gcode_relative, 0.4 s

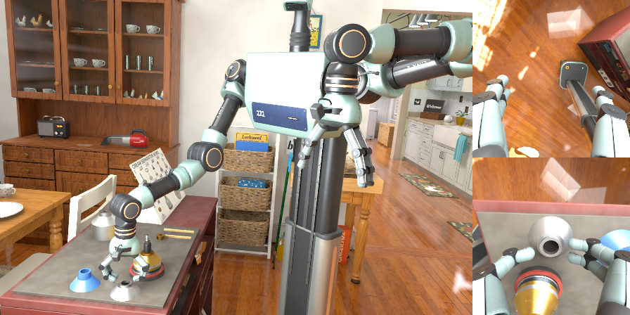R 545 -176 52, 1 -1 -100, 76 -65 1, 46, tips 0 -32 130, 12 31 130, -12 31 131. L 359 375 500, 0 0 -100, 0 -100 0, 126, tips 0 75 145, 12 -74 147, -12 -74 147. Base. Camera 962 785 667, -64 -74 -21, -76 64 5

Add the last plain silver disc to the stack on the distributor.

T1 G91 G1 X0.4 Y0.0 Z-8.3 A0.0 B-0.2 C0.0 S35.6
T1 M100 (thumb) 0.0 6.6 -0.3
T1 M100 (index) 0.0 -4.3 0.1
T1 M100 (middle) 0.0 -4.5 0.1
